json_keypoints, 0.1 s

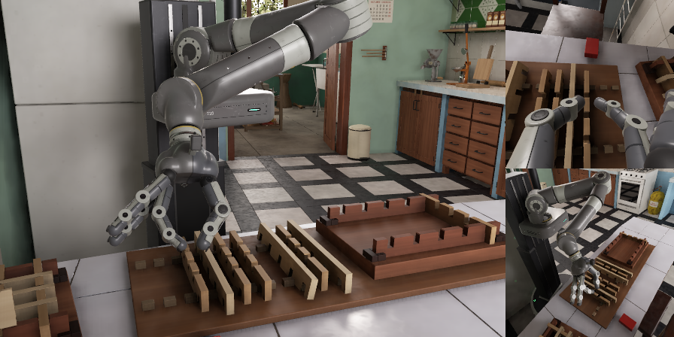R 507 -238 97, 59 -23 -77, -28 -96 7, 16, tips 0 -21 176, 30 125 157, 0 18 178, -30 125 156. Base. Camera 1189 -522 415, -83 50 -26, 51 86 0
{"arm": {"points": [436.1, -210.2, 189.6, 512.0, -220.6, 95.6, 502.1, -254.7, 98.0], "thumb": [0.0, -20.7, 176.1], "index": [30.3, 124.7, 156.8], "middle": [0.0, 18.1, 177.7], "ring": [-30.3, 125.2, 156.5]}, "base": [0.0, 0.0, 0.000]}

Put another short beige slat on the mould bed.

{"arm": {"points": [436.7, -209.0, 166.8, 512.4, -219.7, 72.6, 502.7, -253.3, 75.1], "thumb": [0.0, -20.7, 176.2], "index": [30.3, 124.4, 156.9], "middle": [0.0, 17.7, 177.6], "ring": [-30.3, 125.6, 156.2]}, "base": [0.2, 0.0, 0.000]}
